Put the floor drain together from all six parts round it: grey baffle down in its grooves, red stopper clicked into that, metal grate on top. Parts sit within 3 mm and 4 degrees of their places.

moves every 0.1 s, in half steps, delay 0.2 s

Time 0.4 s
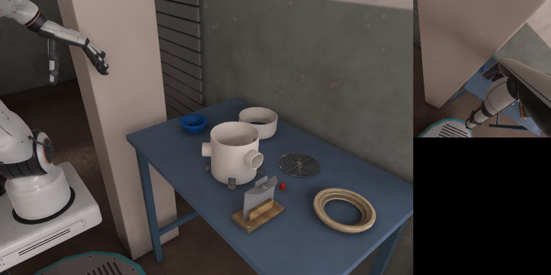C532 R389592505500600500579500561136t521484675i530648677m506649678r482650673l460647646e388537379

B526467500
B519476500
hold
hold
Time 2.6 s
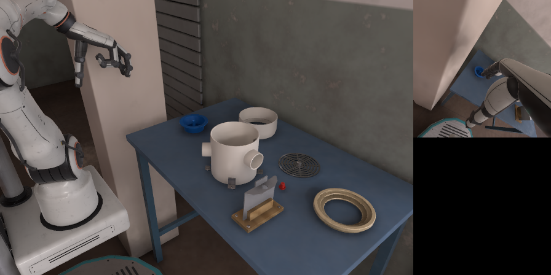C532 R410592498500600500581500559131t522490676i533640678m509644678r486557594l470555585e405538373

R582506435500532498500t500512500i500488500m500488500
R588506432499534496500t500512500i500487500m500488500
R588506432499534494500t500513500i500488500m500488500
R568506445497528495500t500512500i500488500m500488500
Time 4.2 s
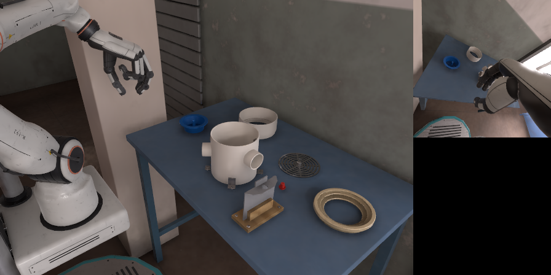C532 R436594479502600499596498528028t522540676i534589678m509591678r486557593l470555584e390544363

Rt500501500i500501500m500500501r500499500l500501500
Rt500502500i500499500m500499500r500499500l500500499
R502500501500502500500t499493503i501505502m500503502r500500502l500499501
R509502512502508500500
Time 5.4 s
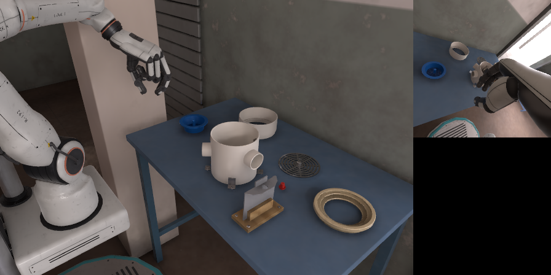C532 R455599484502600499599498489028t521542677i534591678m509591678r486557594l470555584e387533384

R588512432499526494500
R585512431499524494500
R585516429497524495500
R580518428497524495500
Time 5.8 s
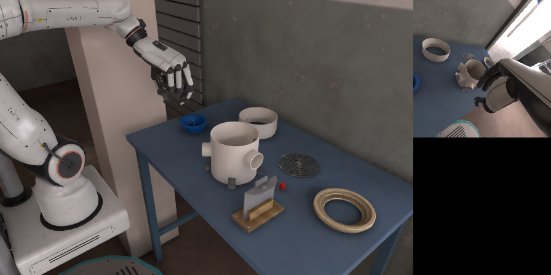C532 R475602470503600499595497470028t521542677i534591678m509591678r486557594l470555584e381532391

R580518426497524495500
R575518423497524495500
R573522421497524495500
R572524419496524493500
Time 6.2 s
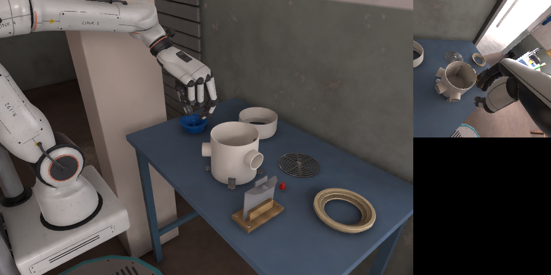C532 R493606454503600497588496453028t521542677i534591678m509591678r486557594l470555584e381530401

R570526418496524493500
R565528415497524495500
R561528414497524495500
R559528415497524495500
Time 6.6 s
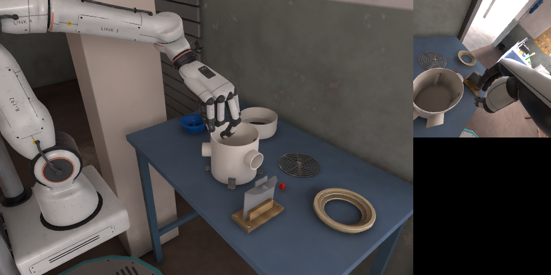C532 R508612437504600495578494438028t521542677i534591678m509591678r486557594l470555584e387528409

R559528415497524495500
R557530417497522495500
R553526424497520495500
R540520438497516497500
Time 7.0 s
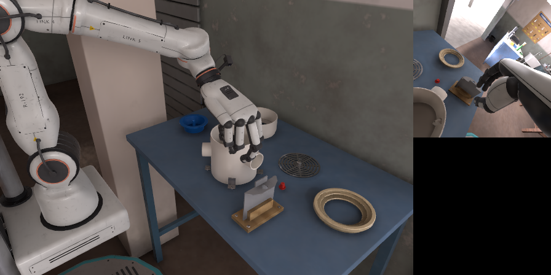C532 R522619419505600494566492426028t521542677i534591678m509591678r486557594l470555584e398527415

R526510458497512497500
R512504481
hold
hold
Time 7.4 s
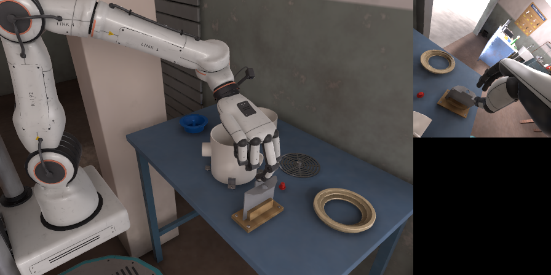C532 R529622409505600493559491420028t521542677i534591678m509591678r486557594l470555584e405528417

hold
hold
hold
hold
hold
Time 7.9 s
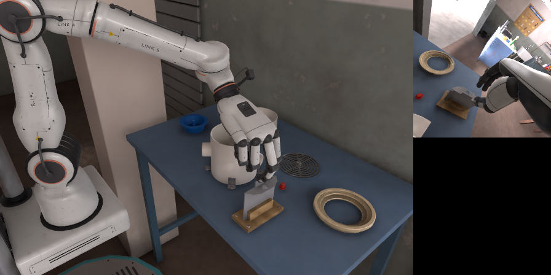C532 R528622409506600492559490420028t521542677i534591678m509591678r486557594l470555584e405528417

hold
hold
R498498499
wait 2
R500498500
R502500501
R511510512
R520524520498500499500
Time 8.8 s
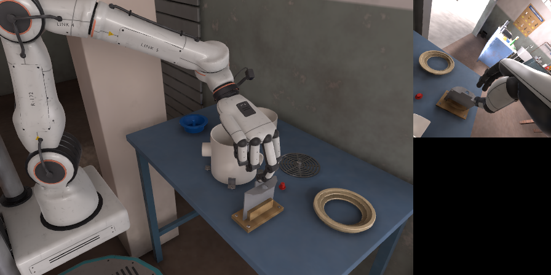C532 R528622409506600492559490420028t521542677i534591678m509591678r486557594l470555584e405528417

R520536520
R516540514500498500500
R508536508
R500530502
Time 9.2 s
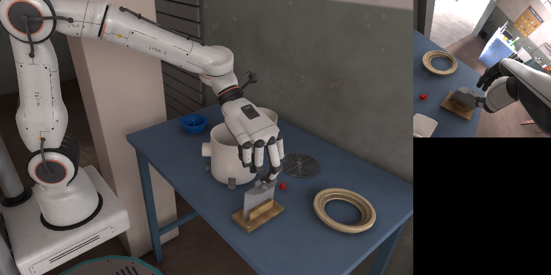C532 R532628412506599491559489420028t521542677i534591678m509591678r486557594l470555584e412529418

R498516500
R498506499
hold
hold
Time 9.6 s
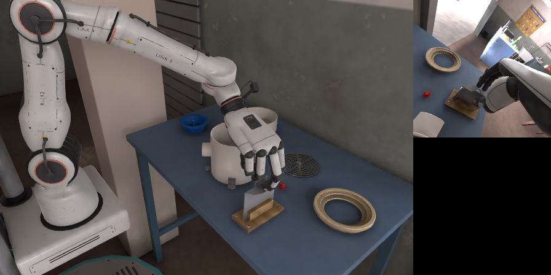C532 R533633413506599492560490421028t521542677i534591678m509591678r486557594l470555584e414529419

R500498500t500503500i500496500m500497500
Rt500506500i500494500m500495500
Ri500494500m500495500
Rt500505500i500494500m500495500
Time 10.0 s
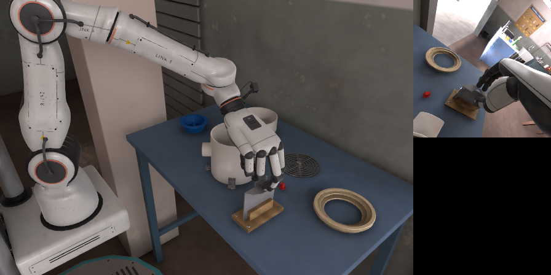C532 R533633413506599492560490421023t521544677i534588678m509589678r486557594l470555584e414529419

Rt500505500i500494500m500495500
Rt500505500i500494500m500495500
Rt500505500i500493500m500495500
Rt500505500i500493500m500495500
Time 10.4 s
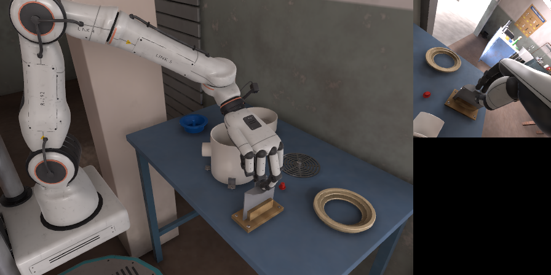C532 R533633413506599492560490421009t522551677i534581679m509582678r486557594l470555584e414529419

Rt500505500m500495500
Rt500500499m500495500
Rt500507498i499495498m500498499
Rt501518493i497489496m499494496r500501497l500501497
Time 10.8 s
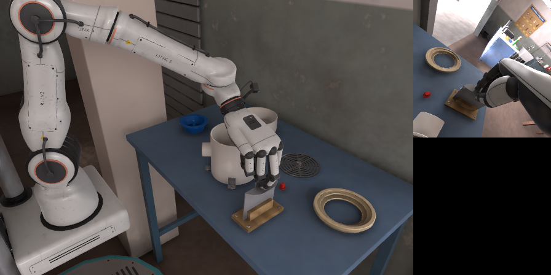C532 R533633413506599492560490421001t522553677i534576679m509576678r486557594l470555584e414529419

Rt503530489i496485494m499490494r500500496l501501496
Rt503532487i495484493m499488493r500500496
Ri496483493r500500496l501501496
Ri496483493r500500496
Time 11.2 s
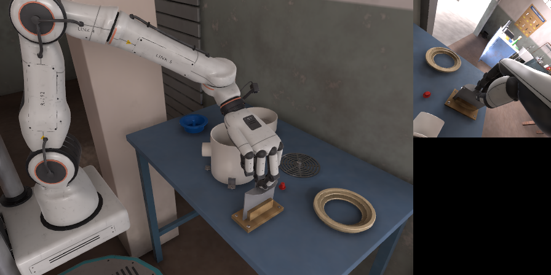C532 R533633413506599492560490420000t521555676i534574679m509575677r486557590l470556581e414529419

Rm499489494r500500496l501501497
Rr500501496l500501497
hold
R500494498r499501496l500501497
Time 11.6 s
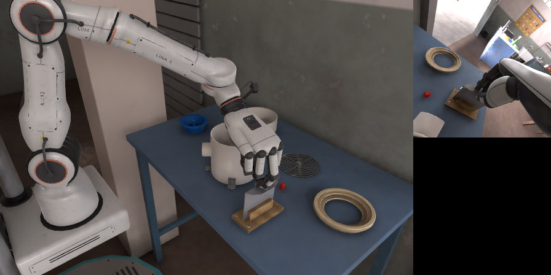C532 R533633413506599492560490420000t521555676i535574679m508575677r486557585l470557577e414529419

R500480498
R498460500r500501497l500501497
R498442500
R497430505r500502498
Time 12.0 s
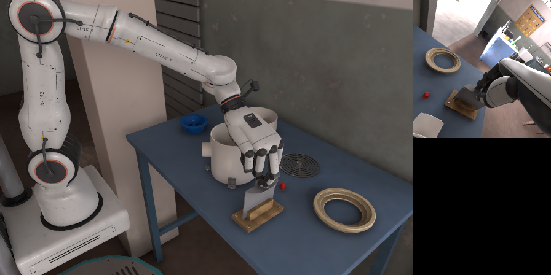C532 R533629413506599492560490420000t521555676i535574679m508575677r486558581l469559574e412529419

R496424517
R492424535
R492426550
R491424560
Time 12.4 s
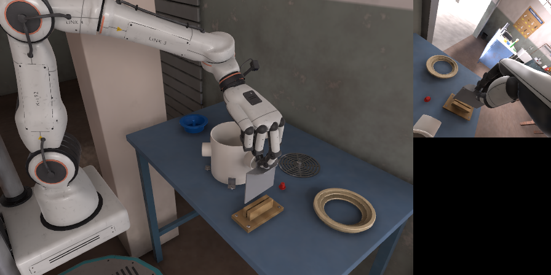C532 R532614417507599492560489421000t521555676i535574678m508576677r486560580l469559572e407528418

R487428569
R485434578
R486448588
R485466595
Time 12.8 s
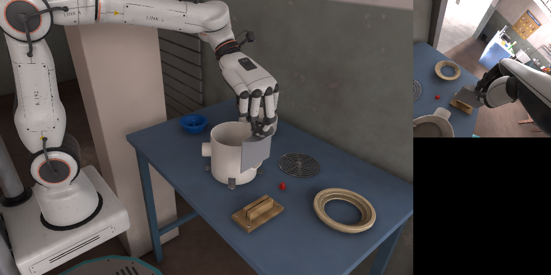C532 R529598432507599491560489421000t521555676i535573678m508576677r486560580l469559572e407528419

R485488593
R484502589500500500500
R488510567
R491510546
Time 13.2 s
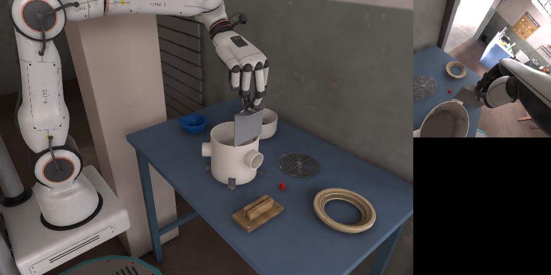C532 R526594451507599490559488420000t521555676i535573678m508576677r486560580l469559572e411529424

R497508519
R500502506502500501500
hold
Rt505531487r499501499
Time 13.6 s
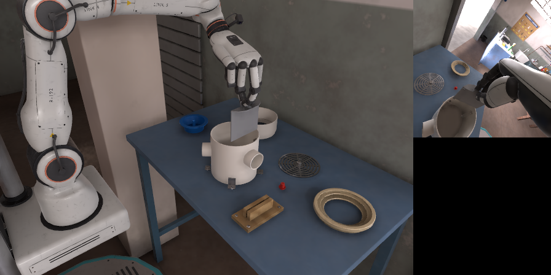C532 R525596458507599491559488420000t521555676i535573678m508576677r486560580l469559572e413529426

hold
hold
Ri495483492
hold
R498498499
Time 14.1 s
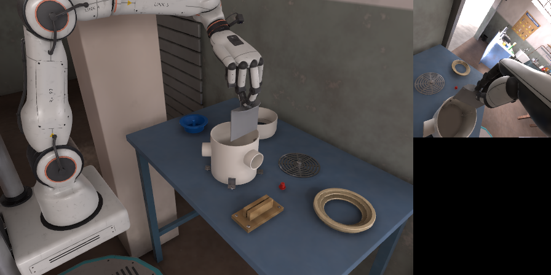C532 R525596458506599491559489420000t521556676i535573678m508576677r485561579l469559572e413529426

hold
hold
hold
R498502499500502500500
R498506499500506500500
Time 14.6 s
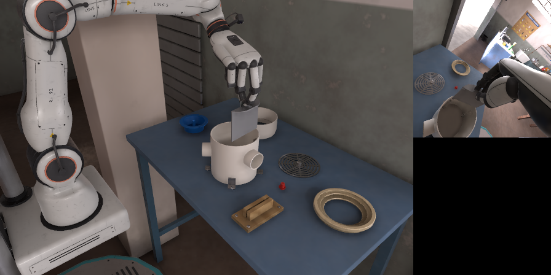C532 R525596458506599491560489420000t521555676i535573678m508576677r485561579l469559572e413529426

R496508499500510502500
R498510499500508502500
R498510499500506500500
R498510499500506500500
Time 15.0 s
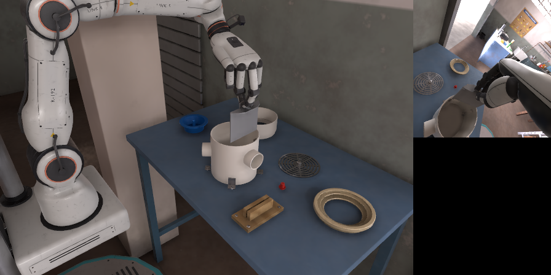C532 R524598458505599491555490417000t521555676i535573678m508576677r485561579l469559572e415530427

R498510499
R498510499500502500500
R498510499500502500500
R498508499
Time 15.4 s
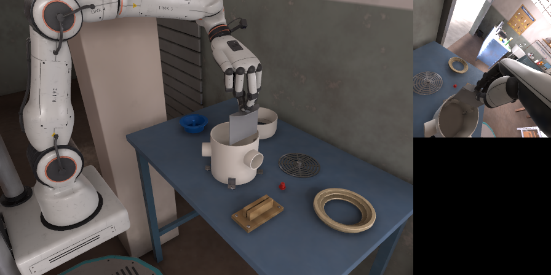C532 R524600458505599491553489416000t521555676i535573678m508576677r485561579l469559572e416530428

R500508498
R500508498
R500510498
R498510499
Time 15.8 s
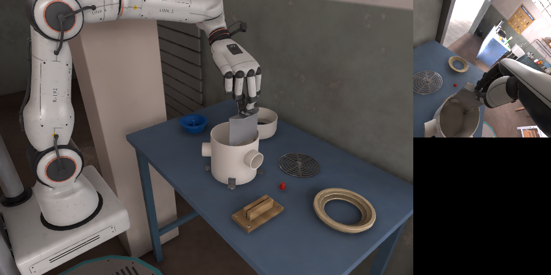C532 R524603458505599491552489415000t521555676i535573678m508576677r485561579l469559572e416530428

R498508499
R498508499
R500508498
R500508498
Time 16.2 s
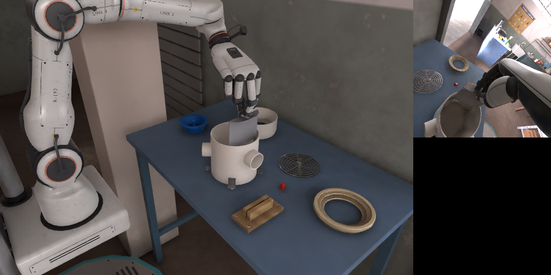C532 R524605458505599491552489415000t521555676i535573678m508576677r485561579l469559572e416530428

R500508498t506531487i493483492m500488494
R498510499
R498510499
R498508499
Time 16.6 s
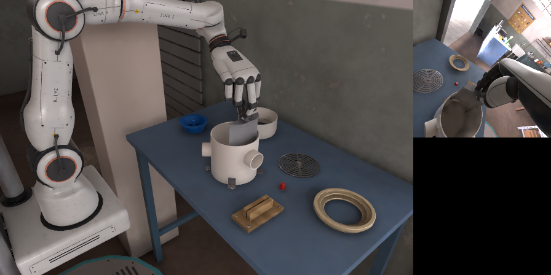C532 R524607458505599491552489415000t521556676i532574678m510576677r485561579l469559572e417530429

R500508498i498483493m498489495
R500506498
hold
hold
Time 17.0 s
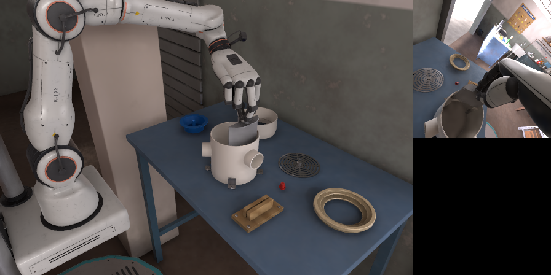C532 R524609458505599491552489415000t521556676i533574678m509576677r485561579l469559572e417531429

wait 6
R498498499
hold
hold
R500508498498500500500
R500522498499500502500
R500538500
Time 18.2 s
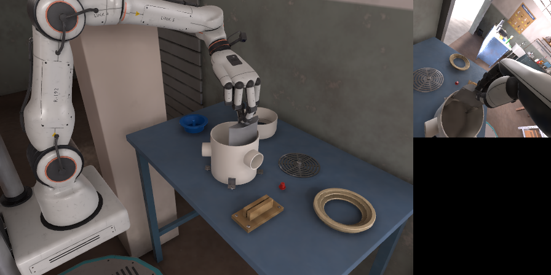C532 R524610458505599490552489415000t522556676i534574678m509576677r485561579l469559572e417531429

R498548499
R498554499
R500552498m499488494
R498544499
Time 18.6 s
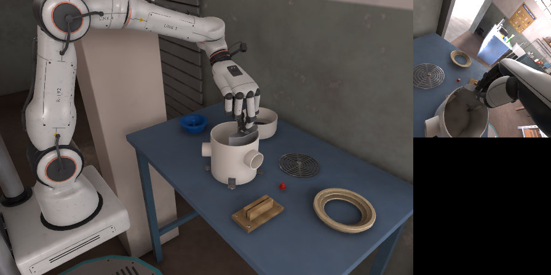C532 R524620458504599490552489415000t522556676i534574678m509576678r485561579l469559572e419531431

R498534499
R498522499
R498516499
hold
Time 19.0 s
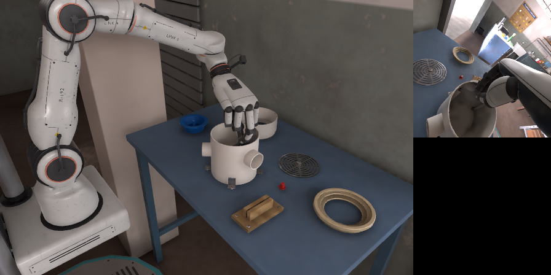C532 R524629458504599490552489415000t522556676i534574678m509576677r485561579l469559572e421532432

R497502497
R499500496
hold
Rt504524491i496487494m499491495
Rt501508498i499496499m500497499
Rt500499500i500501500m500501500
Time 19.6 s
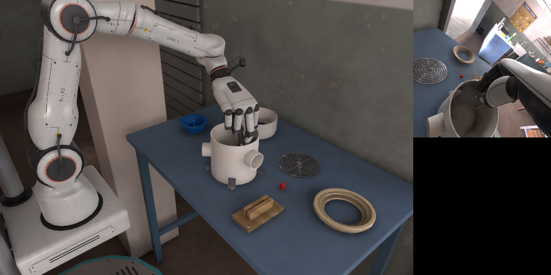C532 R524630458504599490552489415000t522555677i533574678m509576677r485561579l469559572e421532432

Rt500499500i500501500m500502500
Rt500499500i500502500m500502500
Rt500499500i500502500m500503500
Rt500495499i500507499m500507500r500499502l500499502
Rt500492500i500510500m500511501r501496504
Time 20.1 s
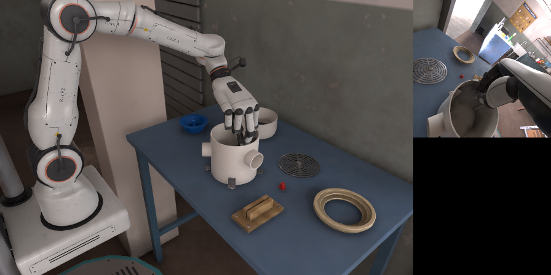C532 R524629458504599490552489415003t521553677i534576678m509577677r485561579l469559572e421532432

Rt500494500i500508500m500512502r500498509l501497507
Rt500498500m500511502r500499506l501498505
R499498496t500501500m500510503r500500504l502497505
R501486496507500502500m501510503r500500503l501498504
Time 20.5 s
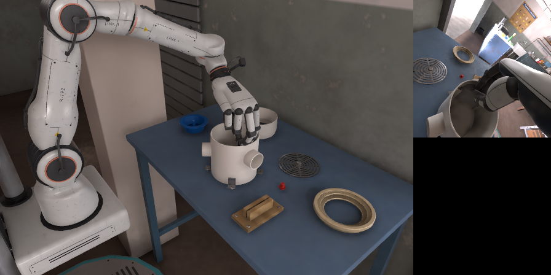C532 R524629458504599490552489415017t521546677i534585678m508583676r486558587l469556578e421532432

R500470494512500505500m501510503
R502460491514498505500m501506502r500500503l500500503
R501460496514498505500m500498501r500500503
R500474498m500493499r500500503l500501502
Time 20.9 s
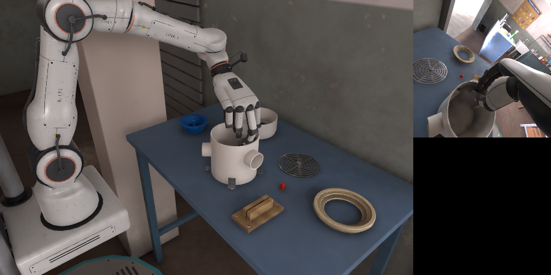C532 R524624458501600496553496415021t521547677i534585678m509593679r486557590l470554582e419531429

hold
Rm500496499
hold
R500498498i500501500
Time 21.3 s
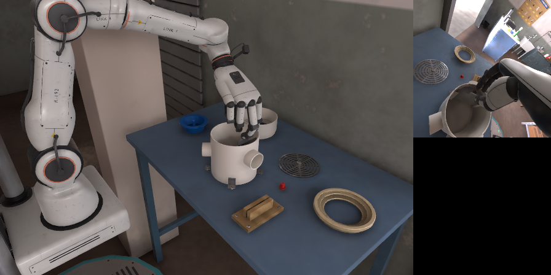C532 R524621458500600499553500415018t521547677i534585678m509586678r486558593l469555584e418531428

Rt500494502i500510503m499495496
Rt499475504i498530505m498480479
Rt500457502i495547501m498473452
Rt501451498i490548496m500482440
Rt501461495i491533494m501497453
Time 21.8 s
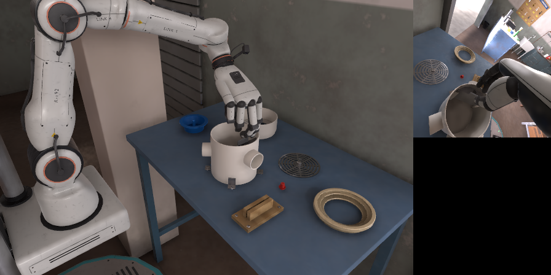C532 R524621458500600499553499415036t521531680i533607683m508571663r486558593l469555584e418531428

Ri493515496m502503477
Rm501502493
hold
R500498498t500503501i500498501
